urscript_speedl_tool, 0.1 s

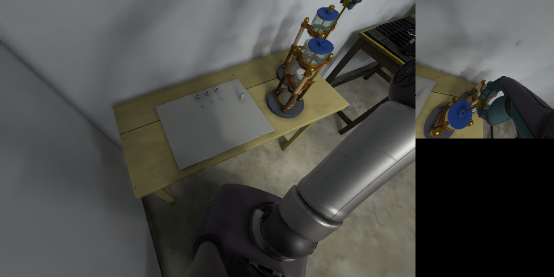R 418 270 591, 0 100 4, -7 -4 100, 14, tips 15 31 124, 24 61 125, 7 60 125, -10 43 56, -22 42 51. Camera 749, 0 89 45, 100 0 0

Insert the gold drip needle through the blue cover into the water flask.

speedl(in_tool([0.002, -0.005, 0.015, 0.00, 0.00, 0.00]), a=5)
rq_move(254)
set_thumb([0.000, 0.000, 0.000])
set_index([0.000, 0.000, 0.000])
set_middle([0.000, 0.000, 0.000])
set_ring([0.000, 0.000, 0.000])
set_little([0.000, 0.000, 0.000])
